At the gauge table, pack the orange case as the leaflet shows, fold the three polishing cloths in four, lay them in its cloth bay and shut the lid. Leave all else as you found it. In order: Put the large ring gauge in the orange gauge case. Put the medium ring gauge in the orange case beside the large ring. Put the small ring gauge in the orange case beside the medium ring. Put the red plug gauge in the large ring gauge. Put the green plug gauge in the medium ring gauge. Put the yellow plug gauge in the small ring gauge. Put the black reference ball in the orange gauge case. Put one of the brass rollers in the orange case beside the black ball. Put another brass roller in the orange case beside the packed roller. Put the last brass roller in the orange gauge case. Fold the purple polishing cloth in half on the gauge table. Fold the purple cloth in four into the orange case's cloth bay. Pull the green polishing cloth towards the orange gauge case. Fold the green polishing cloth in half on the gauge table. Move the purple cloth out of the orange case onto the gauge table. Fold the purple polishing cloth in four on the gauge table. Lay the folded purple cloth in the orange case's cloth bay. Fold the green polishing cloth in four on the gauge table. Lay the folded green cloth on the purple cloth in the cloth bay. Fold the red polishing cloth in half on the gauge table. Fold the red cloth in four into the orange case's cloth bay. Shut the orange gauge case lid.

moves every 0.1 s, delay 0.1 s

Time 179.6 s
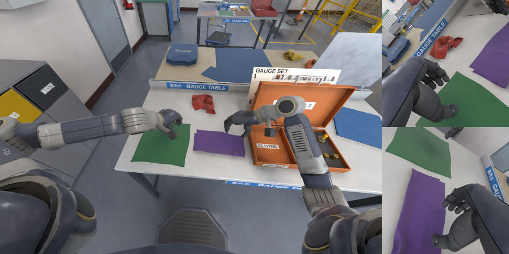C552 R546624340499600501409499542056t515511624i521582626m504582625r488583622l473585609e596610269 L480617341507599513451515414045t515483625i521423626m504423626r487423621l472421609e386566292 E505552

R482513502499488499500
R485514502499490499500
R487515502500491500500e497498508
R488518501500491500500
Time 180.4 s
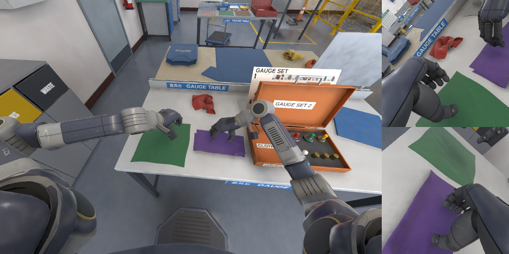C552 R535639341501600500401501517056t515511624i521582626m504582625r488583622l473585609e592610274 L480617341507599513451515414045t515483625i521423626m504423626r487423621l472421609e386566292 E505552

R498513499500498500500
R499506499
hold
hold
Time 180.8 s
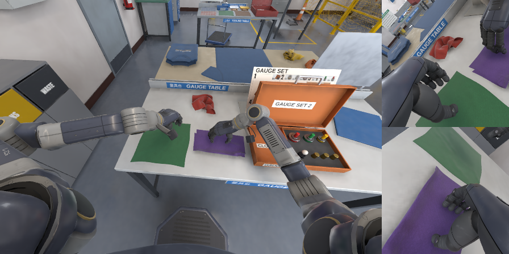C552 R534644341501600500401501514056t515511624i521582626m504582625r488583622l473585609e590612273 L480617341507599513451515414045t515483625i521423626m504423626r487423621l472421609e386566292 E505552

hold
R500500499
R500501499
R500502499
hold
R501501499
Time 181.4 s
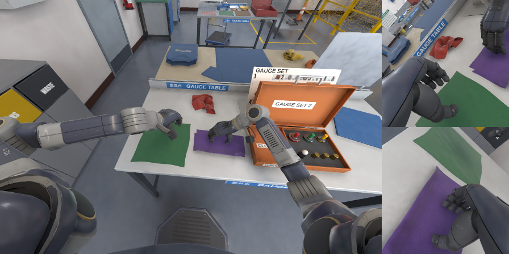C552 R534645341500600500401500514056t515511624i521582626m504582625r488583622l473585609e590612273 L480617341507599513451515414045t515483625i521423626m504423626r487423621l472421609e386566292 E505552

R501502499
R500503499
R500503500
R500502500
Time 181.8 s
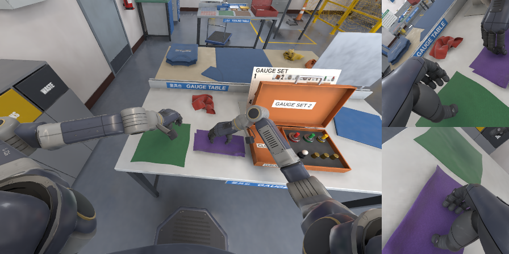C552 R534646341500600500401500514056t515511624i521582626m504582625r488583622l473585609e590613273 L480617341507599513451515414045t515483625i521423626m504423626r487423621l472421609e386566292 E505552

R500502499
hold
R501502499500500500500
R501503499
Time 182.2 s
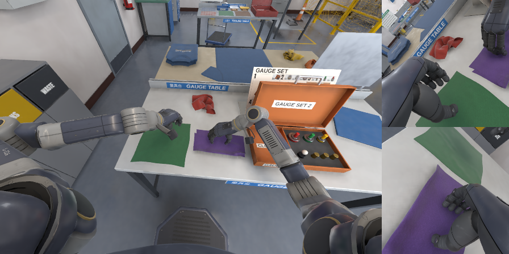C552 R534646342500600500401500514056t515511624i521582625m504582625r488583622l473585609e590613273 L480617341507599513451515414045t515483625i521423626m504423626r487423621l472421609e386566293 E505552

Rm500501501
hold
Ri501500500
hold
R500503499
hold
Rt500505500i500495500m500495500r500495500l500496500
hold
R500502499i500495500r500495500
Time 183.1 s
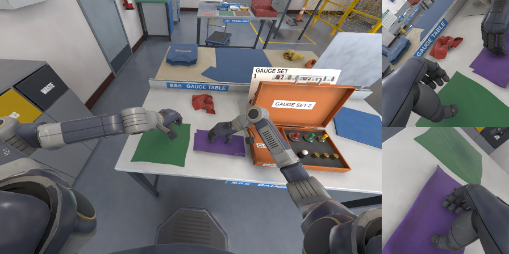C552 R534646342500600500401500514055t515511624i521582625m504582625r488582622l473584609e590613273 L480617341507599513451515414045t515483625i521423626m504423626r487423621l472421609e386566293 E505552

Rt500505500i500495500m500495500r500495500l500496500
Ri500495500m500495500r500495500
Rt500504500i500495500r500495500l500496500
Rt500504500i500495500m500495500r500495500l500496500
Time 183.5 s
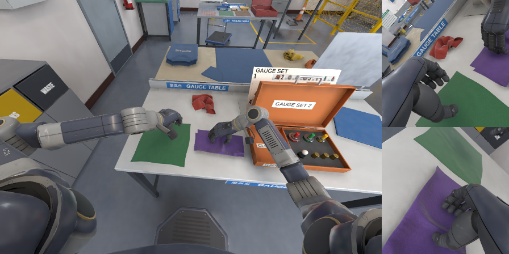C552 R534646342500600500401500514045t515516624i521576625m504576625r488575622l473578609e590613273 L480617341507599513451515414045t515483625i521423626m504423626r487423621l472421609e386566293 E505552

Rt500505500i500495500m500495500r500495500l500496500
Rt500505500i500495500r500495500l500496500
Rt500505500i500495500m500495500r500495500l500496500
Rt500505500i500495500m500495500r500495500l500496500
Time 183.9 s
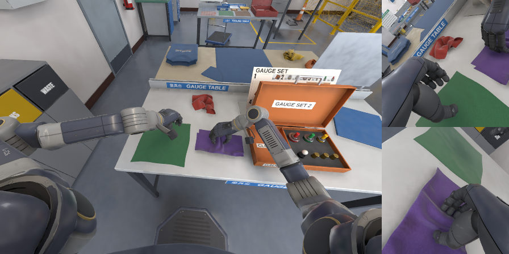C552 R534646342500600500401500514037t515519624i521571625m504570625r488569622l473574609e590613273 L480617341507599513451515414045t515483625i521423626m504423626r487423621l472421609e386566293 E505552

Rt500505500i500495500r500495500l500495500
Rt500506500i500495500m500495500r500495500l500495500
Rt500506500i500495500m500495500r500495500l500495500
Rt500506500i500495500r500495500l500494500
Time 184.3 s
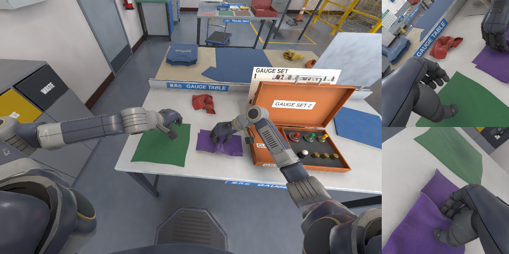C552 R534646342500600500401500514027t515523625i521566626m504565625r488563622l472568610e590613273 L480617341507599513451515414045t515483625i521423626m504423626r487423621l472421609e386566293 E505552

Rt500506500i500494500m500495500r500495500l500494500
R501502499t500507500i500494500m499495500r500495500l500494500
Rt500507500i500494500r500495500l500494500
Rt500507500i500494500m500495500r500495500l500494500
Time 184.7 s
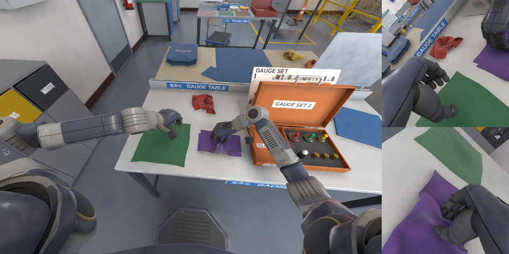C552 R534646342500600500401500514016t515529625i521560626m504559625r488557622l472561610e590613273 L480617341507599513451515414045t515483625i521423626m504423626r487423621l472421609e386566293 E505552

Rt500508499i500493499m500495500r500494500l500494500
Rt501504499i500492499m500495500r500494500l500494500
Ri500497499m500494500r500494500l501494500
R500502499m500494500
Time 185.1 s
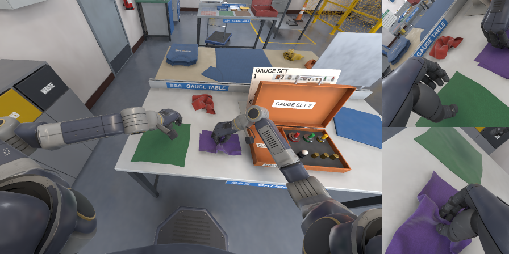C552 R534646342500600500401500514006t514533625i521554626m504554626r488551622l472554610e590613273 L480617341507599513451515414045t515483625i521423626m504423626r487423621l472421609e386566293 E505552

Rm500494499l501497499
Rt501509498i499495499m500499499
Rt502520493i499489496m501497497
R501502499t504530488i498484494m501495496
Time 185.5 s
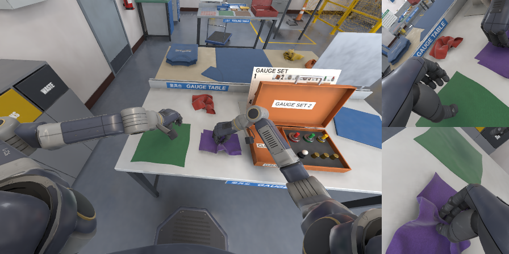C552 R534646342500600500401500514004t514533625i521554626m504549626r488547622l473549609e590613273 L480617341507599513451515414045t515483625i521423626m504423626r487423621l472421609e386566292 E505552

Rt504530487i499483493m501493496
Ri499484493
R501502499
R501503499m500491496
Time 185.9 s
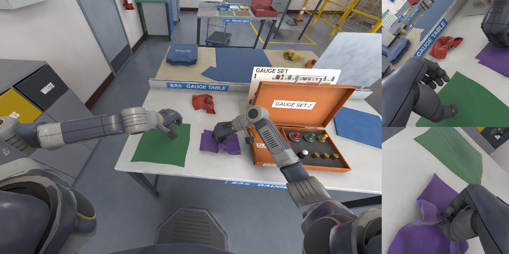C552 R534646342500600500401500514001t513536624i517552625m504551625r487547622l473549609e590613273 L480617341507599513451515414045t515483625i521423626m504423626r487423621l472421609e386566292 E505552

Ri503483493
hold
R501502499m502491496
hold
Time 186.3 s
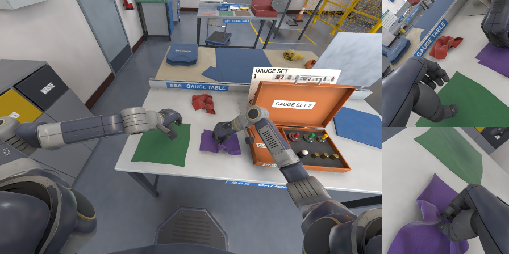C552 R534646342500600500401500514001t512536624i516552625m503551625r487547622l473549609e590613273 L480617341507599513451515414045t515483625i521423626m504423626r487423621l472421609e386566293 E505552

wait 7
R501503499
hold
hold
R501502499
hold
hold
hold
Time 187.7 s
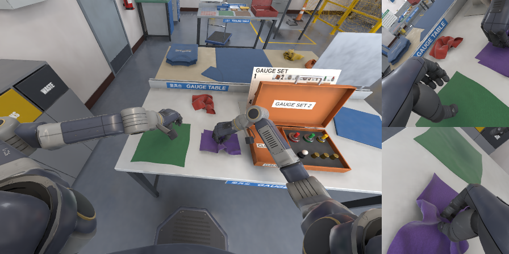C552 R534646342500600500401500514001t513536624i517552625m505551626r487547622l473549609e590613273 L480617341507599513451515414045t515483625i521423626m504423626r487423621l472421609e386566293 E505552

R501503499
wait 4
R501498499
R501493498
R500486499
R500481499
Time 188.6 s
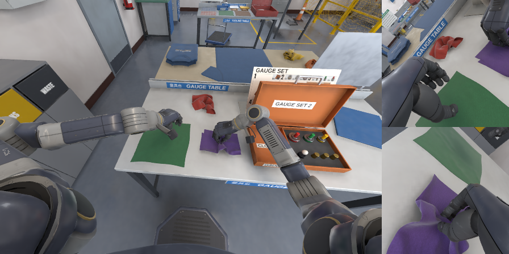C552 R535644341500600500401500514001t513536624i517552625m505551626r487547622l473549609e590613273 L480617341507599513451515414045t515483625i521423626m504423626r487423621l472421609e386566292 E505552

R499479499
R500480499
R500480499
R500480499
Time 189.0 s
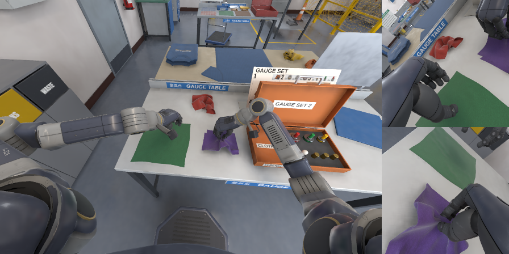C552 R535636342500600500401500514001t513536624i517552625m505551626r487547622l473549609e591610276 L480617341507599513451515414045t515483625i521423626m504423626r487423621l472421609e386566292 E505552

R500479499500501500500
R500479499
R501479499500502500500
R502479499500503500500e506489506
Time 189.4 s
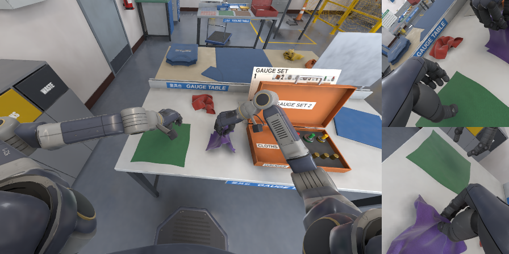C552 R535626342500600500401500516001t513536624i517552625m505551626r487547622l473549609e592607279 L480617341507599513451515414045t515483625i521423626m504423626r487423621l472421609e386566292 E505552

R502480499500503500500
R503482500500504500500
R503485500500504500500
R503487500500505500500
